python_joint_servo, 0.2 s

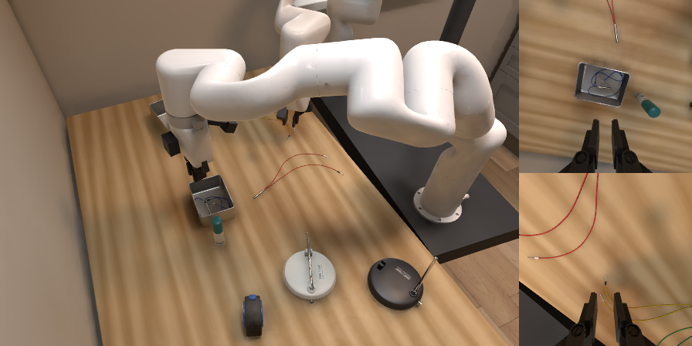R joints 55 3 -9 133 0 45 -7, 363 -16 81, 0 0 -100, 80 -60 0, 22. L joints -17 41 47 72 -29 78 -135, 674 188 175, 0 0 -100, -28 96 0, 16. Camera 722 800 817, -21 -64 -74, -95 31 0
right.servo_j([0.965, 0.045, -0.163, 2.318, 0.008, 0.783, -0.126])
right.gripper.move(0.022)
left.servo_j([-0.293, 0.719, 0.816, 1.259, -0.510, 1.369, -2.362])
left.gripper.move(0.016)

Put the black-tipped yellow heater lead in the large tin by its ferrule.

right.servo_j([0.966, 0.047, -0.162, 2.322, 0.011, 0.772, -0.107])
left.servo_j([-0.293, 0.718, 0.816, 1.261, -0.510, 1.368, -2.361])
